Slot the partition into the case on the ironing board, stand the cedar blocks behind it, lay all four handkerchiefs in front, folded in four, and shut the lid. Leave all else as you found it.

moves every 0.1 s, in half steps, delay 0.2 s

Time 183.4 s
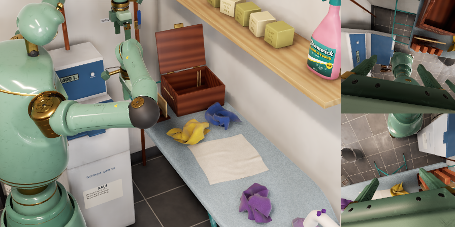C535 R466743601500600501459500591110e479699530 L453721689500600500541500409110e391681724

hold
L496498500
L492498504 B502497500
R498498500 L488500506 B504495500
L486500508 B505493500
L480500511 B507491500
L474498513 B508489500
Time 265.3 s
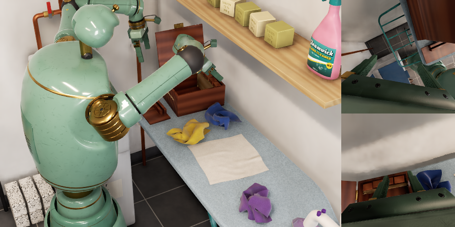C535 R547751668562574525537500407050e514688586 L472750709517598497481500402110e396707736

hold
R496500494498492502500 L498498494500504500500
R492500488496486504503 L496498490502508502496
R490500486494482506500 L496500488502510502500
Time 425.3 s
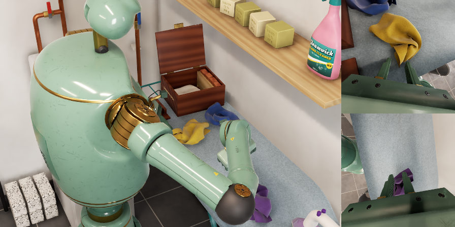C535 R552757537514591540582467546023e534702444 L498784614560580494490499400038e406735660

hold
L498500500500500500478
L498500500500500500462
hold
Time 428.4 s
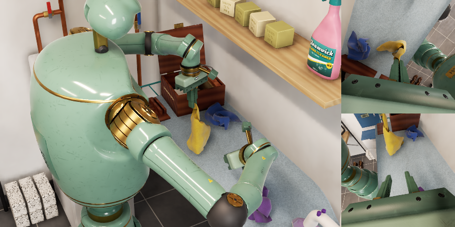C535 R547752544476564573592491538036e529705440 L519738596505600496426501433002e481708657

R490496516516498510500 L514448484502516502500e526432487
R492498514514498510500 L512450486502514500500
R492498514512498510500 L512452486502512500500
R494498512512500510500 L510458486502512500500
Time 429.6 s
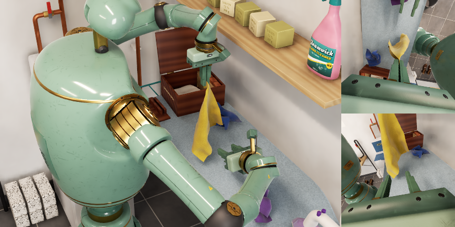C535 R544751552462535586591500541039e528716445 L528711587500600500409500459002e493677647

hold
hold
hold
hold
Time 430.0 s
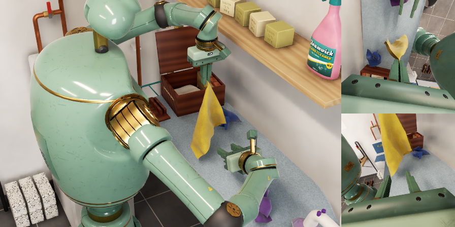C535 R543751553462534586591500541039e528717445 L528710586500600500409500459002e493676647

hold
hold
hold
hold
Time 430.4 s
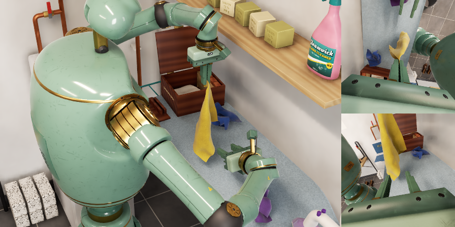C535 R543751553462534586591500541039e528717445 L528710586500600500409500459002e493676647

hold
hold
hold
hold
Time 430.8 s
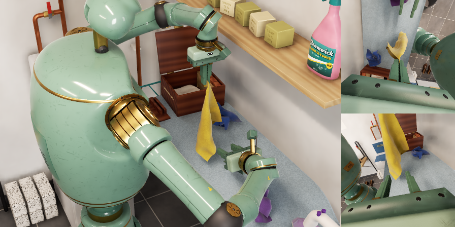C535 R543751553462534586591500541039e528717445 L528710586500600500409500459002e493676647

hold
hold
hold
hold
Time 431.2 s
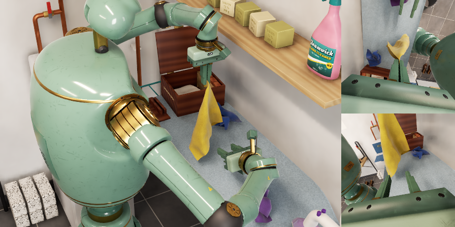C535 R543751553462534586591500541039e528717445 L528710586500600500409500459002e493676647

hold
hold
hold
hold
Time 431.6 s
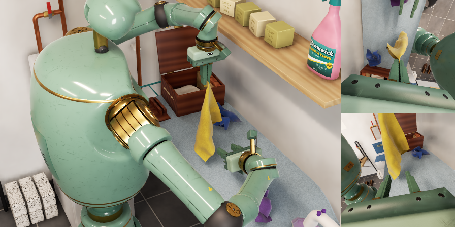C535 R543751553462534586591500541039e528717445 L528710586500600500409500459002e493676647

hold
hold
hold
hold
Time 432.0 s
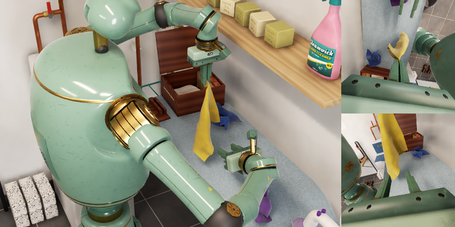C535 R543751553462534586591500541039e528717445 L528710586500600500409500459002e493676647

hold
hold
hold
hold
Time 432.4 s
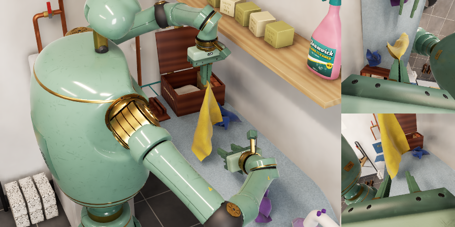C535 R543751553462534586591500541039e528717445 L528710586500600500409500459002e493676647

hold
hold
hold
hold
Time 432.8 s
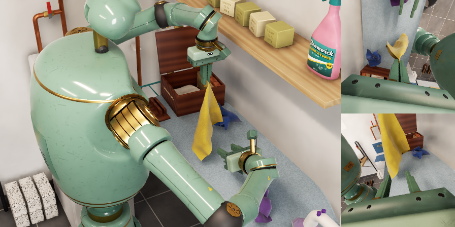C535 R543751553462534586591500541039e528717445 L528710586500600500409500459002e493676647

hold
hold
hold
hold
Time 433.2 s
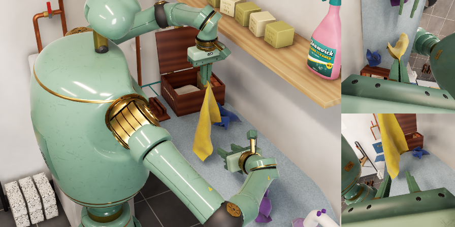C535 R543751553462534586591500541039e528717445 L528710586500600500409500459002e493676647

hold
hold
hold
hold
hold
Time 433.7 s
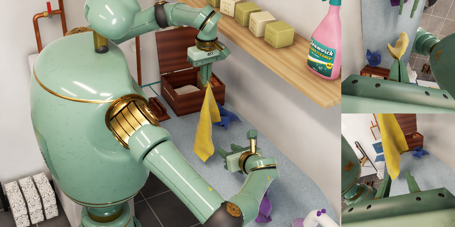C535 R543751553462534586591500541039e528717445 L528710586500600500409500459002e493676647

hold
hold
hold
hold
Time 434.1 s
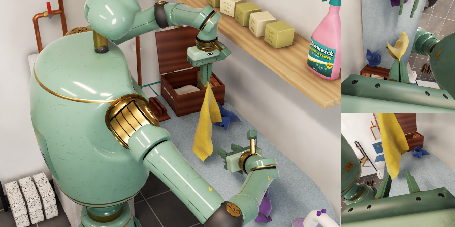C535 R543751553462534586591500541039e528717445 L528710586500600500409500459002e493676647

hold
hold
hold
L498500500500508500500
R496498500 L498500500500514500500
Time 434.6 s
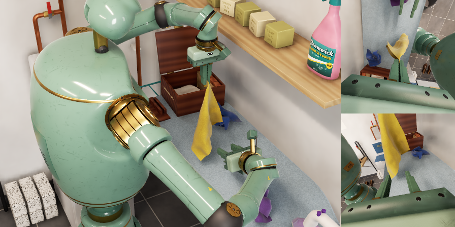C535 R543751553462534586591500541039e528717445 L528710586500600500409500459002e493676647

R494498502 L498500500500518500500e498496502
R494498502 L498500500500518500500
R494498502500498500500 L498498500500520500500e498494502
R494498502500498500497 L496498498500520500500
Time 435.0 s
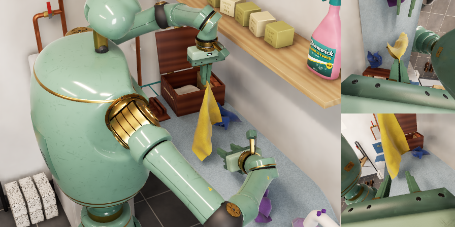C535 R543751553462534586591500540039e528716445 L528710586500600500406500467002e493676647

R494498502 L498498500500522500500
R492498502 L498500500500524500500
R492498502502500500500 L498500500500526500500e500500500
R492496502 L496500498500528500500
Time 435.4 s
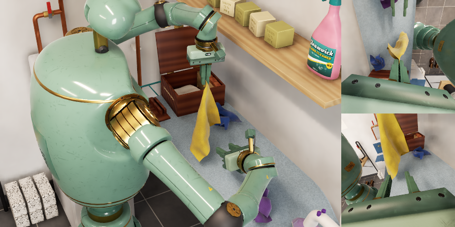C535 R542750553461534586591500541036e528717445 L527710586500600500402500481002e493676647

R492496502 L496498498500528500500e500498500
R492498502500498500500 L496498498500530500500
R490498502 L496500500500532500500e500500500
R490496502 L498500500500532500500e498494502
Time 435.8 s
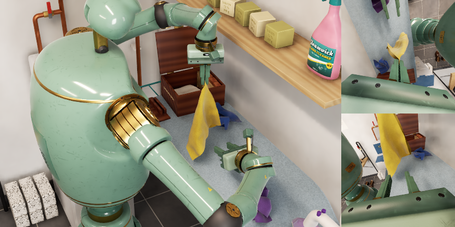C535 R540750554461533586591500541036e528717444 L527710586500600500400500501002e493676647

R490496502 L498498500500532500500
R492498502502498500500 L496498498500534500500
R492498502 L496500498500534500500e498496502
R492498504 L496500500500532500500
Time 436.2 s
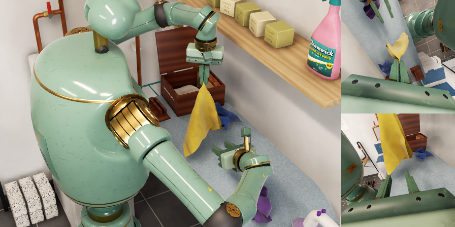C535 R538750554460533586591500542036e528717444 L527710586500600500403500525002e493676647

R490498502 L496498500500532498500
R490496502500498502497 L496500500500532498500
R492496502500498502497 L498500498500530500500e500498500
R492498502 L498500498500528502500
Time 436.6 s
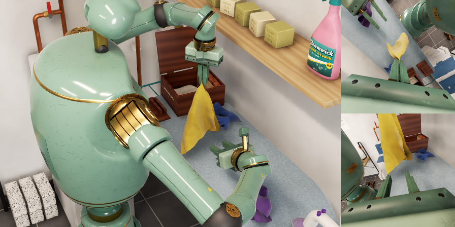C535 R537749555460532586590500543036e528717445 L526710586500600500412500548002e493676647

R492498502502500500500 L498498500500526500500e498494502
R492498502 L496498500500524500500
R494498502 L496498500500522500500
R494498502 L498500498500522500500e498494502
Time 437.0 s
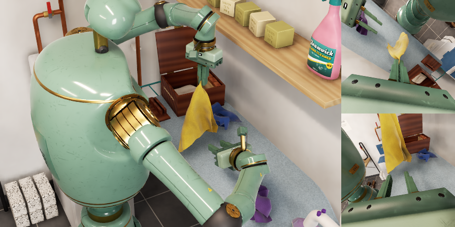C535 R535749556458532585590500544033e527717445 L526710586499600500424500565002e493676647

R494498502 L498500498500520500500
R494498502500498500500 L498498500500518500500
R494498502 L498498500500518500500
R496498502 L498500500500516500500
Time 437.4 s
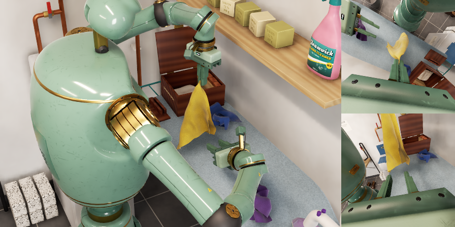C535 R534749556459531585590500544033e527717444 L525710586499600500435499576002e493675647

L498500500500510500500
R498498500
hold
hold
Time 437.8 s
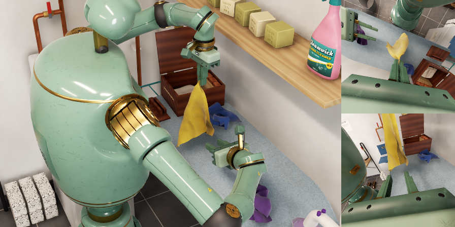C535 R533749556458531585590500544033e528718445 L525710586499600500444499583002e493676647

hold
hold
hold
hold
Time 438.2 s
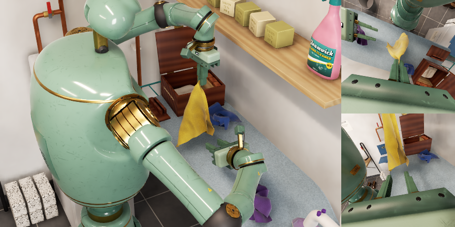C535 R533748556458531585590500544033e528717445 L525710586499600500444499583002e493676647

hold
hold
hold
hold
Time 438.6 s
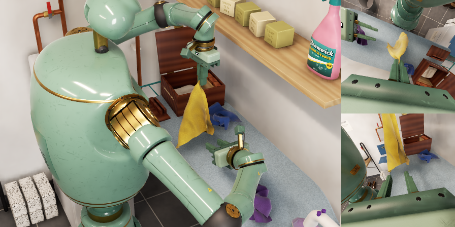C535 R533748556458531585590500544033e528717445 L525710586499600500444499583002e493676647

hold
hold
hold
hold
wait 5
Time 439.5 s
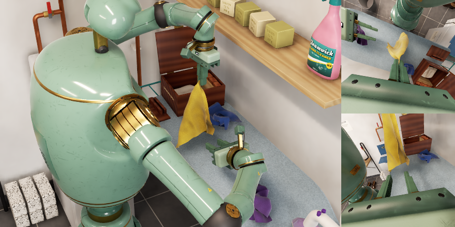C535 R533748556458531585590500544033e528717445 L525710586499600500444499583002e493676647

hold
hold
hold
R496498504500508500500
R494498510502516500497
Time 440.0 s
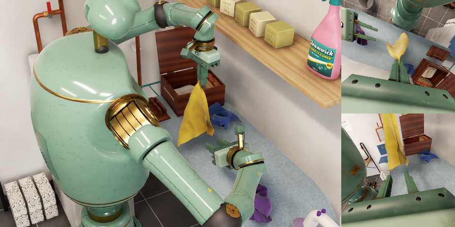C535 R533748556458531585590500544033e528717445 L525710586499600500444499583002e493676647

R494496512502520500500
R494496514500522500500
R492496516500526500500
R492496518502528500500
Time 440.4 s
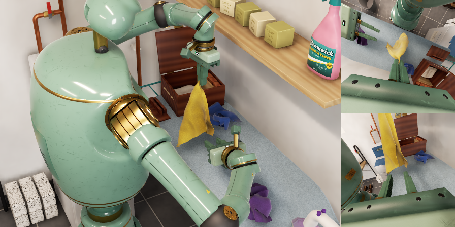C535 R532748559468531589594500534030e526717443 L525710586499600500444499583002e493676647

R492496516502528500500
R496500514498526500500
R496496512500522500500
R494492508502514500500
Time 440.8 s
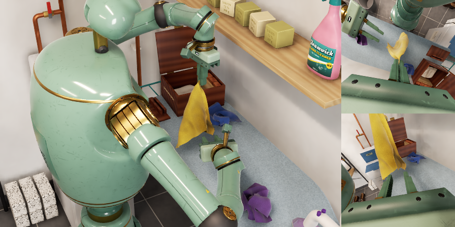C535 R531748562486530594599500515030e525716441 L525710586499600500444499583002e493676647

Re492508496
Re478528495
Re472534497
Re470536497
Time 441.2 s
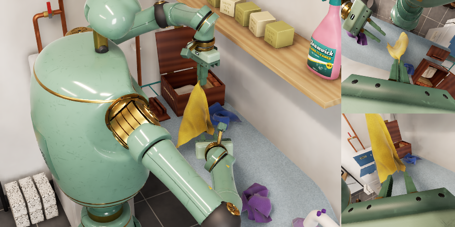C535 R530747564494530595600500507030e526714441 L525710586499600500444499583002e493676647

Re468538499
Re468540501
R500498500502502500497e466540503
R496498508502512500500e458548507
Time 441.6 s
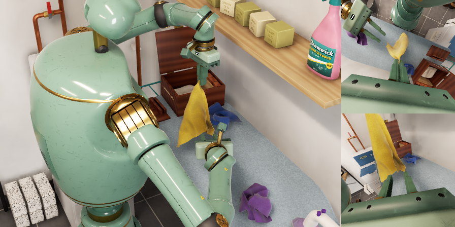C535 R530747564494530595600500507030e520721441 L525710586499600500444499583002e493676647

R492496516502526500500e440564516
R495496522500528500500
R499500526500522500500
R503504532500512500500
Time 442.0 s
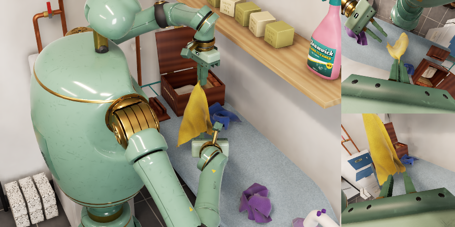C535 R529747566504529596600500495027e511732442 L525710586499600500444499583002e493676647

R503508532
R503508530
R501508526
R500504516
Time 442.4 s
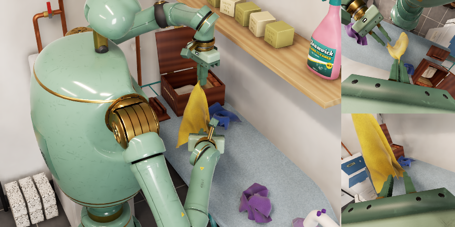C535 R530748572511529595599500488027e504743450 L525710586499600500444499583002e493676647

hold
hold
hold
hold
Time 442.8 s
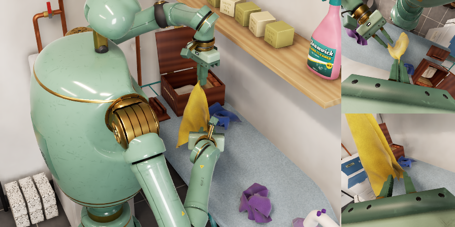C535 R530749575511529595599500488027e505745454 L525710586499600500444499583002e493676647

hold
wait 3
R500500502500500500495
R500500506500500500473
hold
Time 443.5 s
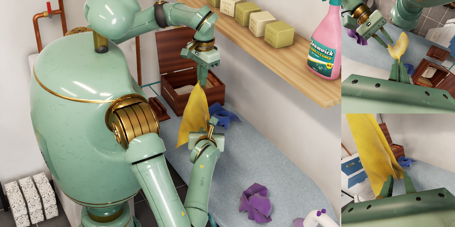C535 R530749575511529595599500488027e505745454 L525710586499600500444499583002e493676647

hold
hold
hold
hold
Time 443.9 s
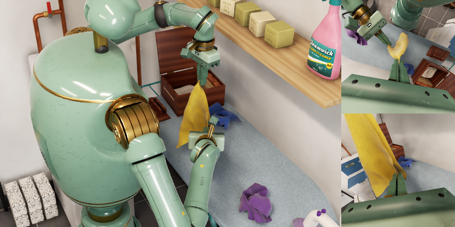C535 R530749576511529595599500488002e505746455 L525710586499600500444499583002e493676647

hold
hold
hold
hold
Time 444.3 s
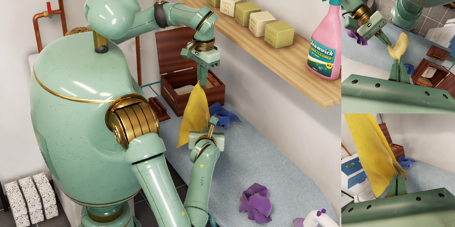C535 R530749576511529595599500488002e505746455 L525710586499600500444499583002e493676647

hold
R500498494496496500500 L498500500500494500500
R500496488492494500500 L496502500500486500500
R500496484488492500500 L494504502500482498500
R500494484486490500500 L494504502500482498500
R500494484486490500500 L494504502500482500500
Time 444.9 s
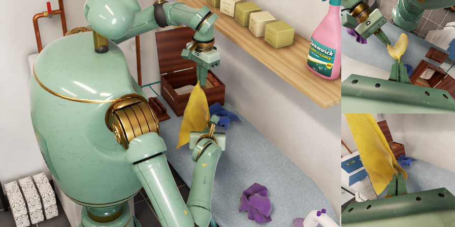C535 R530749574509533594600500491002e507744454 L525710586499600500439499579002e493676647

R500494482486490500500 L494506504500480500500
R499494480484488500500 L492506504500478500500
R499492478484488500500 L492506502500476500500
R499492476482488500500 L492506502500474500500
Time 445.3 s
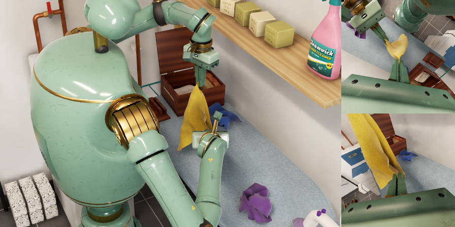C535 R530747570502543590600499498002e514738451 L523712587500600500428500569002e492675649

R499490476480486499500 L492506502500472500500
R501486478478486499500 L490508504498472500500
R501484480478486497500 L490510504498470500500e492500510
R501482480476488497500 L490510504500468500500e494502508
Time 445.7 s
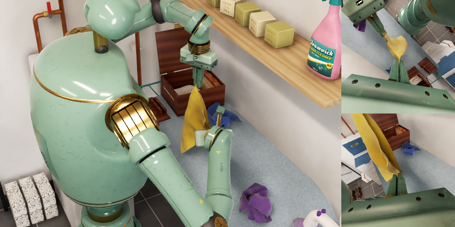C535 R530746565494555583600499507002e521731449 L522713587500600500416500554002e490673650

R499480480474488497500 L490508502500468500500
R499478480474486495500 L490510502500468500500
R501480480474486495500 L490510504500466502500
R501480480474486497500 L488510504500466502500
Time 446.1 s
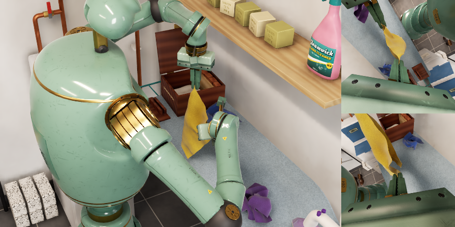C535 R531742561489569572599499516002e529723451 L520715588501600500406501533002e489673652

R501478480474488497500 L488510504500466500500
R500476482476488495500 L490510502500468500500
R498474486476490493500 L490510502500470500500
R498476490478490493500 L488512502500472500500
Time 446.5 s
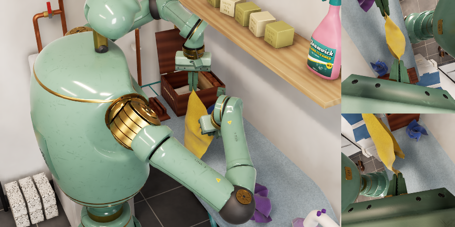C535 R531737557486581556597500525002e537716456 L518718589501600500400501508002e487671654

R498476490478490493500 L488512502498472500500
R496476490480490493500 L490512502498474500500
R498478492482492492500 L490510500500476500500
R498480492482494494500 L492510500500476500500
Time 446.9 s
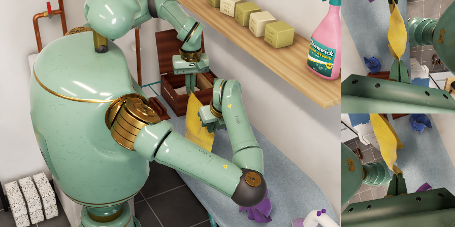C535 R531732554487590541595499533002e544708463 L516720589500600500401500487002e486670655

R498482492484494494500 L492510500500478500500
R498482494486494494500 L492510502500480502500e498504504
R498482494486494494500 L492508502500482500500e498506504
R498482492486494496500 L492508500500482500500
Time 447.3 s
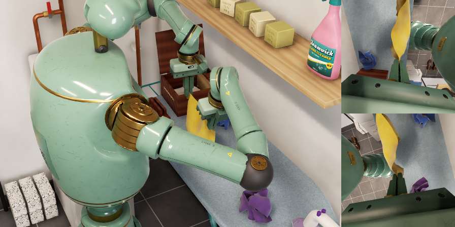C535 R530728553489595529593499537002e549701469 L514723589501600500404501471002e485669656

R498484494488494496500 L494506500500484500500
R498492496492496496500
L498500500
hold
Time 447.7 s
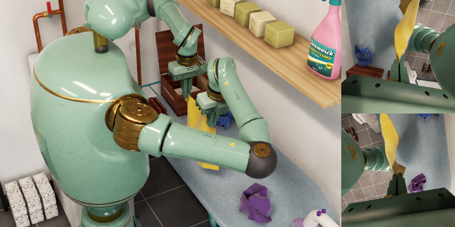C535 R530725551491598520591500541002e551695474 L513725590500600500409500459002e484670656

hold
L498500498500498500500
hold
hold
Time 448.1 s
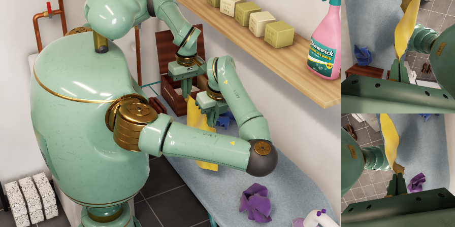C535 R530725551492598519591499541002e552694475 L513725590500600500409500459002e484670657

L500498500
hold
hold
hold
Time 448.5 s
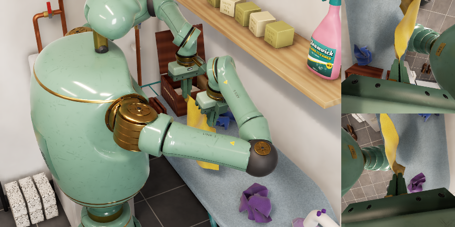C535 R530725551492598519591499541002e552694474 L513725590500600500409500459002e484669656

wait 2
R500500494 L498502500
R504502490498500500500 L498504502
R506502486496500500500 L498506502
R506502484 L498506502
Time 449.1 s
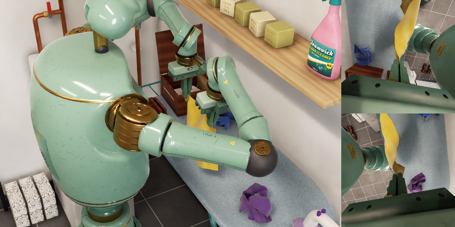C535 R530725551492598519591499541002e552694474 L513725590500600500409500459002e484670656

R506502484498500498500 L498504502
R506502488498500498500 L498504500
hold
R500500498498500500500
